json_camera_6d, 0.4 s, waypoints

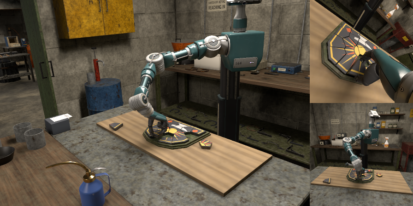R 16 152 1315, 6 94 32, 85 -22 48, 44, tips 15 16 124, 23 77 125, 7 73 125, -10 43 56, -22 42 51. Base. Camera 636, -6 -95 -32
{"arm": {"position": [0.016, 0.152, 1.315], "rotation": [-0.527, -0.245, 0.814, 0.847, -0.221, 0.483], "gripper": 0.044, "thumb": [0.015, 0.016, 0.124], "index": [0.023, 0.077, 0.125], "middle": [0.007, 0.073, 0.125], "ring": [-0.010, 0.043, 0.056], "little": [-0.022, 0.042, 0.051]}, "base": [0.000, 0.000, 0.000]}

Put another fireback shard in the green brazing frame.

{"arm": {"position": [0.016, 0.153, 1.315], "rotation": [-0.535, -0.239, 0.811, 0.843, -0.216, 0.493], "gripper": 0.029, "thumb": [0.019, 0.054, 0.112], "index": [0.022, 0.057, 0.120], "middle": [0.006, 0.054, 0.118], "ring": [-0.010, 0.042, 0.056], "little": [-0.021, 0.041, 0.051]}, "base": [0.000, 0.001, 0.000]}
